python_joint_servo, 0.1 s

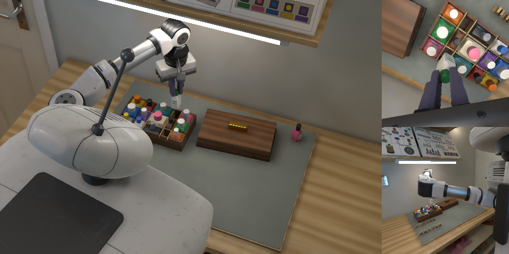R joints -66 101 81 87 79 100 102, 753 201 165, -1 0 -100, -81 58 0, 14. Torso joints 621. Base. Camera -230 -414 1303, 58 33 -75, 51 -86 1
arm.servo_j([-1.153, 1.756, 1.412, 1.526, 1.385, 1.739, 1.788])
arm.gripper.move(0.014)
torso.move(0.621)
base.move(0.000, 0.000, 0.000)

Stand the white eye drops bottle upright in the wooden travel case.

arm.servo_j([-1.157, 1.746, 1.422, 1.536, 1.399, 1.727, 1.787])
arm.gripper.move(0.000)
